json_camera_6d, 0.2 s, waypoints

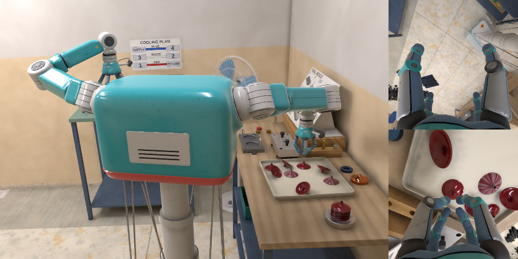R 503 100 1629, 5 93 36, -98 -3 21, 19, tips 0 -16 123, 16 0 123, 0 16 123, -16 0 123. L -351 -172 1562, 5 93 37, 98 4 -21, 126, tips 0 73 123, 73 0 123, 0 -73 123, -73 0 123. Base. Camera 796, -5 -93 -37
{"right": {"position": [0.503, 0.100, 1.629], "rotation": [-0.204, 0.359, -0.911, -0.978, -0.032, 0.207], "gripper": 0.019, "thumb": [0.000, -0.016, 0.123], "index": [0.016, 0.000, 0.123], "middle": [0.000, 0.016, 0.123], "ring": [-0.016, 0.000, 0.123]}, "left": {"position": [-0.351, -0.172, 1.562], "rotation": [0.209, -0.368, 0.906, 0.977, 0.035, -0.212], "gripper": 0.126, "thumb": [0.000, 0.073, 0.123], "index": [0.073, 0.000, 0.123], "middle": [0.000, -0.073, 0.123], "ring": [-0.073, 0.000, 0.123]}, "base": [0.000, 0.000, 0.000]}

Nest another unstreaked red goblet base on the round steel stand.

{"right": {"position": [0.503, 0.102, 1.633], "rotation": [-0.205, 0.364, -0.909, -0.978, -0.030, 0.209], "gripper": 0.019, "thumb": [0.000, -0.016, 0.123], "index": [0.017, 0.000, 0.123], "middle": [0.000, 0.015, 0.123], "ring": [-0.017, 0.000, 0.123]}, "left": {"position": [-0.351, -0.171, 1.561], "rotation": [0.209, -0.368, 0.906, 0.977, 0.035, -0.211], "gripper": 0.126, "thumb": [0.000, 0.073, 0.123], "index": [0.073, 0.000, 0.123], "middle": [0.000, -0.073, 0.123], "ring": [-0.073, 0.000, 0.123]}, "base": [0.000, 0.000, 0.000]}
